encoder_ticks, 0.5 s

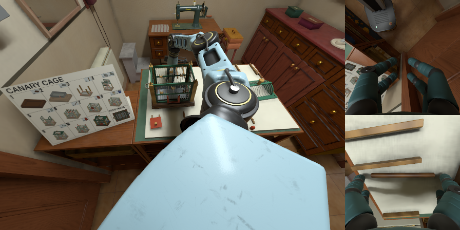R joints 85 66 -115 38 -60 67 26, 468 -634 28, 12 7 -99, -49 87 0, 112, tips 18 -80 123, 19 79 123, -19 79 123, -19 -80 123. L joints 127 60 -95 106 116 -110 -51, 404 259 351, 0 1 -100, 20 98 0, 21, tips 19 18 131, 19 -18 131, -19 -19 131, -19 18 131. Torso joints 732. Base. Head -58 57. Camera 91 -60 559, 29 -46 -84, -85 -53 0
3017,2795,740,2478,1369,2810,2348,112,18,-80,123,19,79,123,-19,79,123,-19,-80,123,3491,2728,966,3255,3367,792,1464,21,19,18,131,19,-18,131,-19,-19,131,-19,18,131,732,0,0,2048,1392,2700

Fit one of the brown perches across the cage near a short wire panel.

3005,2788,743,2465,1377,2806,2341,112,18,-66,131,19,68,130,-19,67,130,-19,-66,131,3491,2728,966,3255,3367,792,1464,21,19,19,130,19,-18,131,-19,-18,132,-19,18,131,732,0,0,2048,1392,2700
